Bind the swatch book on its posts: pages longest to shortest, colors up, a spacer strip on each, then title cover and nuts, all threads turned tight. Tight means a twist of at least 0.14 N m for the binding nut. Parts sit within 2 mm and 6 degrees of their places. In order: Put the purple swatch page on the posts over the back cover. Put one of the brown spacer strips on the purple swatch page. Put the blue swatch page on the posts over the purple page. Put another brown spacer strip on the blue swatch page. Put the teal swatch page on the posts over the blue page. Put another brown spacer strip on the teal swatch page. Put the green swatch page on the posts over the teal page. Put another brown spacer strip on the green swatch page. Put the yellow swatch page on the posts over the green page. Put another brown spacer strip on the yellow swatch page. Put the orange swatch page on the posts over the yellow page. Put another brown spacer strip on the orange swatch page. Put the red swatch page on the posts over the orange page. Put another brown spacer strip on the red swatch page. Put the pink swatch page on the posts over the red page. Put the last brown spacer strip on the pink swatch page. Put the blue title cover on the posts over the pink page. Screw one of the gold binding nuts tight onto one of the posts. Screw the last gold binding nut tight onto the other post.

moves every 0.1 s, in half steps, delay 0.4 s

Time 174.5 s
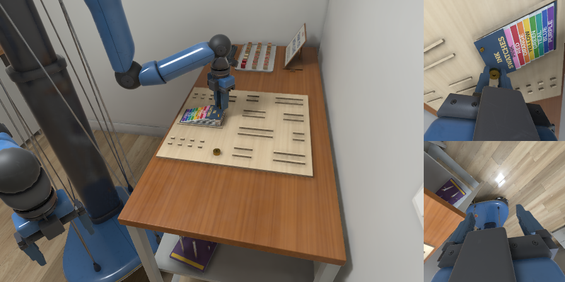C539 R411634333500600500425500434094e354598384 L499641476500600500446500584023e422601470

L500500500500444500500
L500498500500420500500
L500498500500404500500
L500500500500396500500
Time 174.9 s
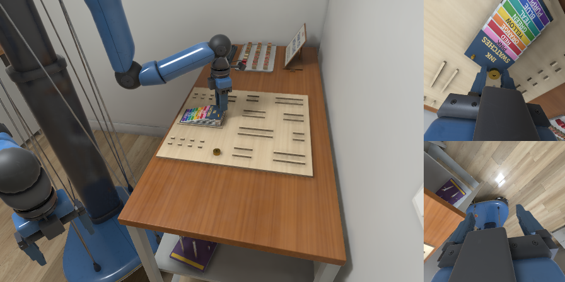C539 R412634333500600500425500434094e354598384 L499641476500600500464500593034e422601470

L500500500500392500500
L498500500500392500500
L498500500500392500500
L500500502500392500500
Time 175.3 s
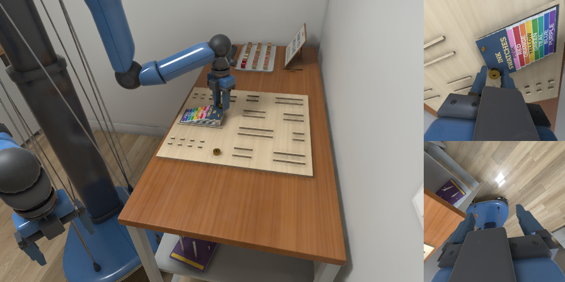C539 R411634333500600500425500434094e354598384 L499641476500600500422500562034e422601470

L500498502500392500500
L500498500500390500500
L500500500500390500500
L500500500500392500500
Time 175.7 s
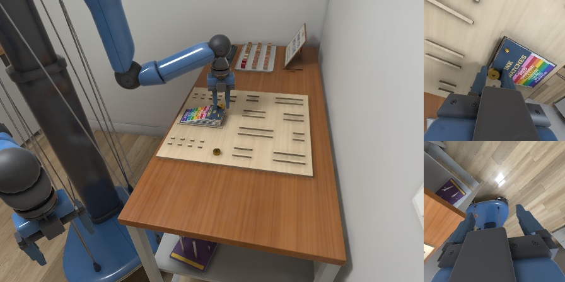C539 R412634333500600500425500434094e354598384 L499641476500600500403500475034e422601470

L500500500500392500500
L500500500500390500500
L500500500500390500500
L500498500500392500500
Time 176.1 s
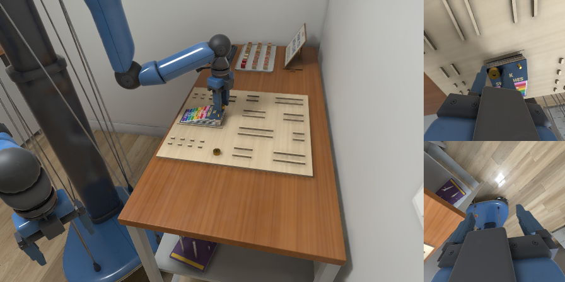C539 R412634333500600500425500434094e354598384 L499641476500600500453500412034e422601470

L500498500500392500500
L500500500500392500500
L500500500500392500500
L500500500500392500500
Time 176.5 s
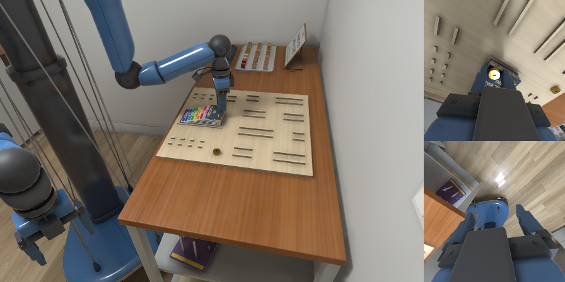C539 R411634333500600500425500434094e354598384 L499641476500600500533500406034e422601470

L498500500500392500500
L498500500500390500500
L500498500500390498500
L500498500500394498500
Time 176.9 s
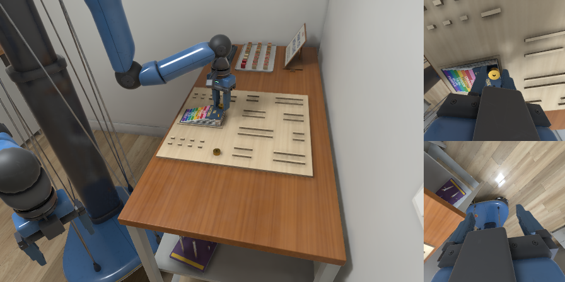C539 R411634333500600500425500434094e354598384 L500641476500600500591500460034e422601470

L500500500500400500500
L500500500500410500481
L500500500500434500500
L500500500500456500500
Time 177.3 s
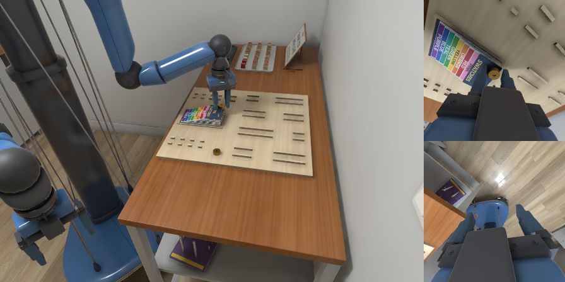C539 R412634333500600500425500434094e354598384 L499641476500600500592500540034e422601470

L500500500500476500500
hold
hold
hold
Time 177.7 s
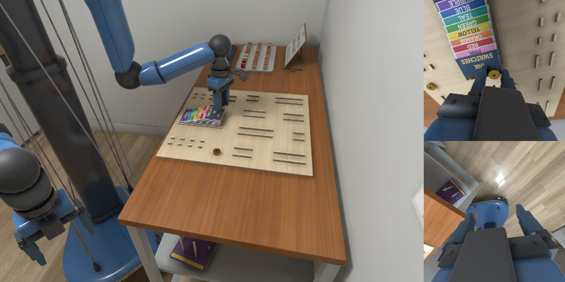C539 R412634333500600500425500434094e354598384 L499641476500600500554500584034e422601470

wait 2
L500500500500516500500
L500500500500536500500
L500500500500558500500
L500500500500578500500
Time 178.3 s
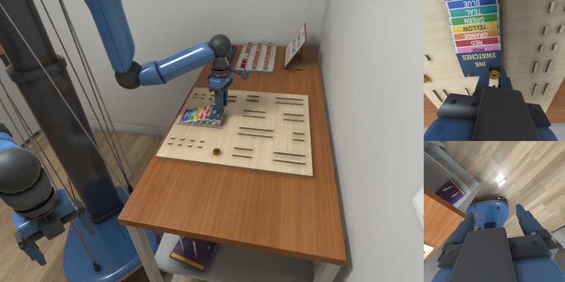C539 R412634333500600500425500434094e354598384 L499641476500600500548500588024e422601470

L500500500500594500500
L500500500500604500500
L500500500500610500500
L500500500500610500500
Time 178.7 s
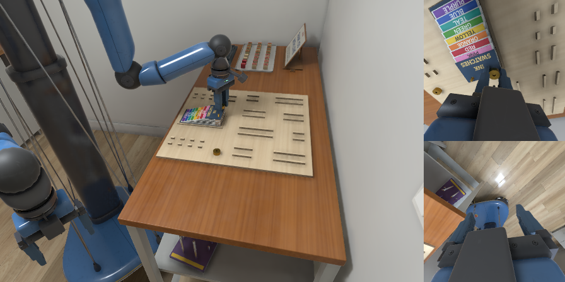C539 R411634333500600500425500434094e354598384 L499641476500600500580500560024e422601470

L500500500500608500500
L500500500500608500500
L500500500500610500500
L500500500500608500500
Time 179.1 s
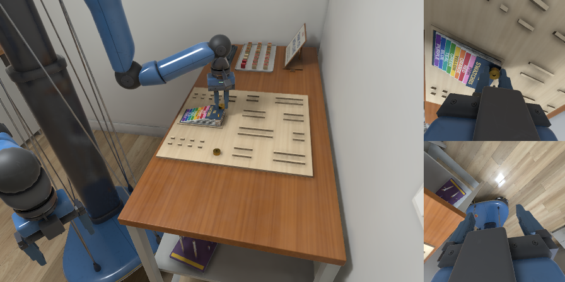C539 R411634333500600500425500434094e354598384 L499641476500600500599500484024e422601470

L500500500500608500500
L500500500500610500500
L500500500500610500500
L500500500500608500500
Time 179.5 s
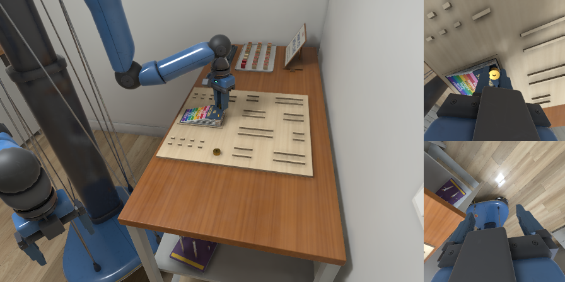C539 R411634333500600500425500434094e354598384 L499641476500600500555500417024e422601470

L500500500500608500500
L500500500500608500500
L500500500500608500500
L500500500500610500500
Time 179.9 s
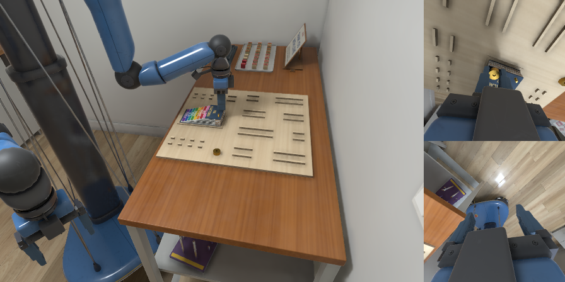C539 R411634333500600500425500434094e354598384 L499641476500600500476500403024e422601470

L500500500500610500500
L500500500500608500500
L500500500500608500500
L500500500500610500500
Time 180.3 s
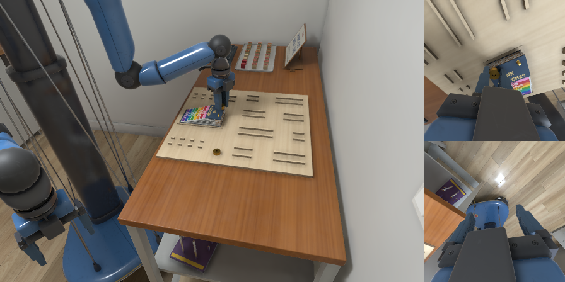C539 R411634333500600500425500434094e354598384 L499641476500600500412500452024e422601470

L500500500500610500500
L500500500500606500500
L500498500500600500500
L500498500500588500510
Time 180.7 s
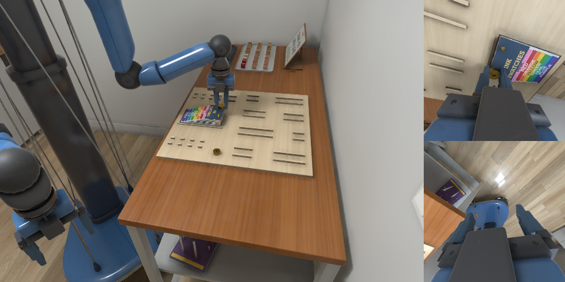C539 R411634333500600500425500434094e354598384 L499641476500600500405500532024e422601470

L500498500500568500500
L500498500500542500500
L498500500500508500500
L498500500500474500500
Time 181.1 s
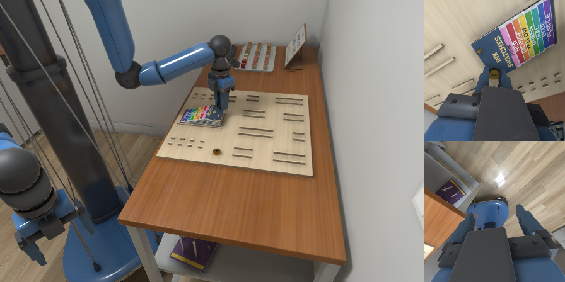C539 R412634333500600500425500434094e354598384 L499641476500600500452500588024e422601470

L500500500500442500500
L500500500500420500500
L500500500500406500500
L500500500500396500500
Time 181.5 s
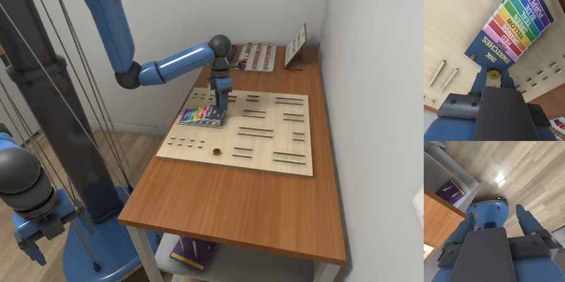C539 R411634333500600500425500434094e354598384 L499641476500600500460500592034e422601470

L500498500500392500500
L500498500500392500500
L500500500500390500500
L500500500500390500500
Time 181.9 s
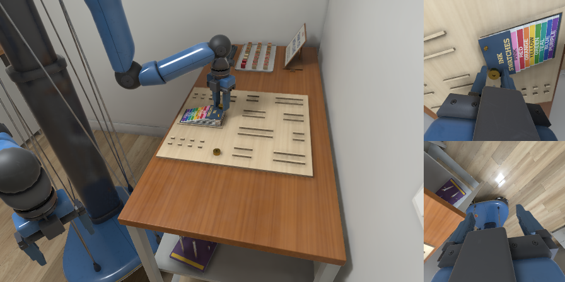C539 R412634333500600500425500434094e354598384 L499641476500600500411500546034e422601470

L500500500500392500500
L500500502500392500500
L498500500500392500500
L500498500500392500500
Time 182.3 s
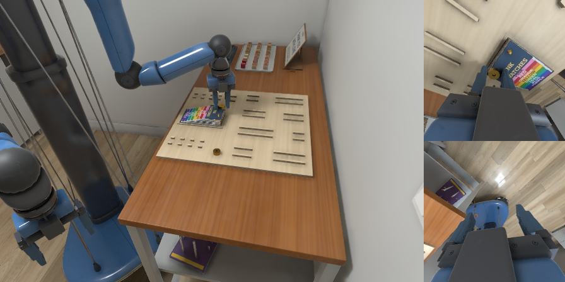C539 R411634333500600500425500434094e354598384 L499641476500600500406500465034e422601470

L500498500500390500500
L500500500500390500500
L500500500500392500500
L500500500500392500500
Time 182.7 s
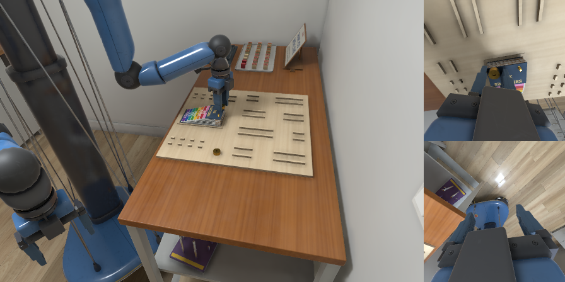C539 R411634333500600500425500434094e354598384 L499641476500600500462500408034e422601470

L500500500500392500500
L498500500500392500500
L500498500500392500500
L500498500500390500500
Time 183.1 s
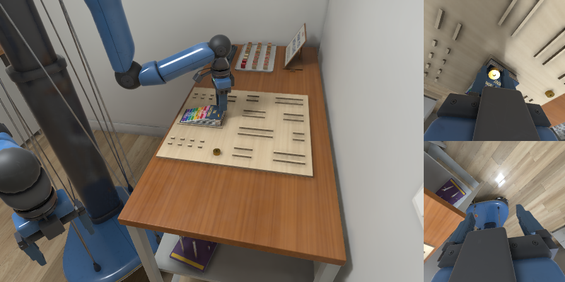C539 R412634333500600500425500434094e354598384 L499641476500600500542500409034e422601470

L500500500500390500500
L498500500500392500500
L500500500500392500500
L500500500500392500500
